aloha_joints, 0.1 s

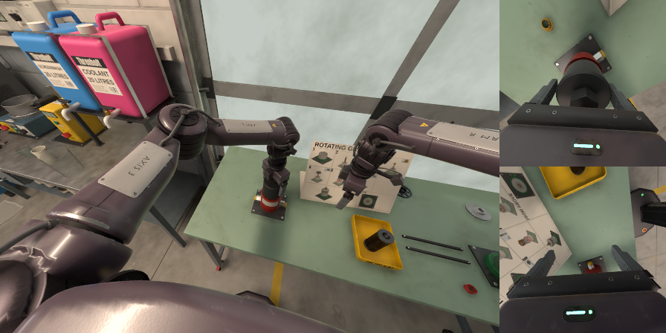R joints 109 37 -121 89 -70 15 67, 537 -224 1103, 0 0 -100, -96 28 0, 110. L joints 91 4 -113 60 -70 12 -73, 568 27 1029, 1 0 -100, -67 -75 0, 96. Torso joints 902. Base. Camera 135 18 1612, 65 17 -74, 25 -97 0
[1.596, 0.069, -1.976, 1.051, -1.221, 0.211, -1.283, 0.87, 1.896, 0.644, -2.113, 1.553, -1.226, 0.261, 1.170, 1.00, 0.902, 0.000, 0.000, 0.000]

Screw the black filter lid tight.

[1.570, 0.069, -1.932, 1.030, -1.253, 0.173, -0.836, 0.87, 1.895, 0.644, -2.114, 1.553, -1.225, 0.260, 1.170, 1.00, 0.903, 0.000, 0.000, 0.000]
